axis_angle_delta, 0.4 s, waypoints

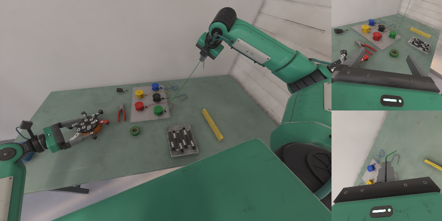R 624 -416 359, 52 -18 -84, -77 -52 -37, 1. L 511 248 189, 39 -87 -30, -91 -41 1, 110. Base. Head -20 50. Camera 126 -26 640, 60 -22 -77, -34 -94 0

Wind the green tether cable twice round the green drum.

right position: 8.9 7.1 1.9; rotation: -0.45 0.01 0.89 37.8; gripper: 0.0
left position: 0.0 0.0 0.0
base: 0.0 0.0 0.0
head: 0.1 0.0
